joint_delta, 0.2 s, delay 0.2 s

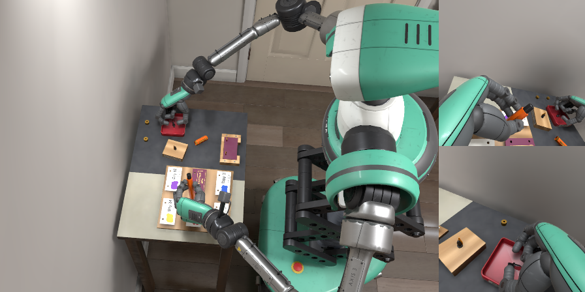R joints 70 53 -83 89 75 -26 35, 584 -145 712, -8 47 -88, 99 17 0, 13, tips 18 27 106, 17 67 108, 6 44 71, -10 40 63, -22 39 56. L joints 22 69 -40 123 30 -12 101, 488 121 820, 15 -87 -46, -98 -17 0, 10, tips 16 -31 126, 24 -58 126, 5 -56 126, -10 -43 57, -21 -39 54. Torso joints 181. Base. Camera 381 687 1988, 3 -52 -85, -99 -11 4

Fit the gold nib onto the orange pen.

R514513510527492476520499t500499500i501500500m500499503r500500502l500500501 L500500500500500500500490t501476492i497511496m500511493r500501500l500499500 B500500500
